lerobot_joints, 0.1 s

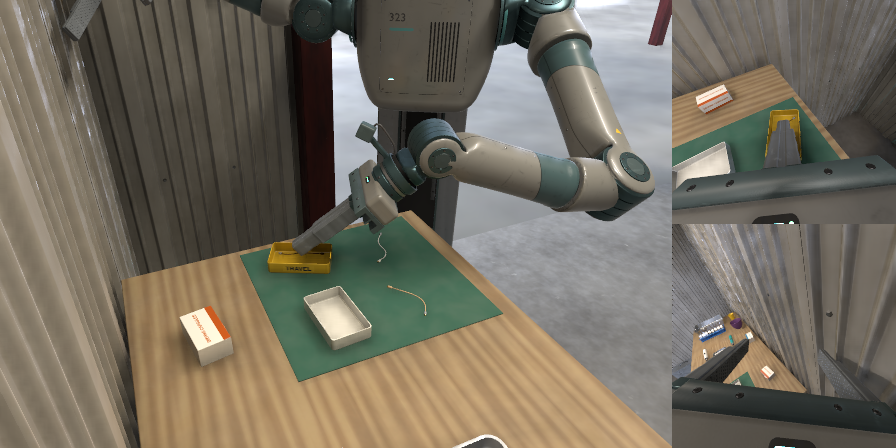R joints 2 109 21 127 70 -46 -101, 602 -420 382, 91 8 -41, -8 -93 -37, 128. L joints 60 17 -63 100 -113 58 -5, 620 -157 35, 19 -77 -61, -97 -24 0, 0. Torso joints 628. Camera 1301 39 505, -84 -17 -52, -19 98 -2
{"right_j1.pos": 1.9, "right_j2.pos": 108.9, "right_j3.pos": 20.9, "right_j4.pos": 127.3, "right_j5.pos": 69.7, "right_j6.pos": -46.4, "right_j7.pos": -101.0, "right_grip.pos": 100, "left_j1.pos": 59.8, "left_j2.pos": 17.0, "left_j3.pos": -62.9, "left_j4.pos": 100.5, "left_j5.pos": -112.7, "left_j6.pos": 58.2, "left_j7.pos": -5.3, "left_grip.pos": 0, "t1.pos": 627.6}

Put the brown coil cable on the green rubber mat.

{"right_j1.pos": 1.9, "right_j2.pos": 108.9, "right_j3.pos": 20.9, "right_j4.pos": 127.3, "right_j5.pos": 69.7, "right_j6.pos": -46.4, "right_j7.pos": -100.9, "right_grip.pos": 100, "left_j1.pos": 61.4, "left_j2.pos": 16.8, "left_j3.pos": -62.3, "left_j4.pos": 103.5, "left_j5.pos": -113.1, "left_j6.pos": 60.5, "left_j7.pos": -1.4, "left_grip.pos": 0, "t1.pos": 627.7}
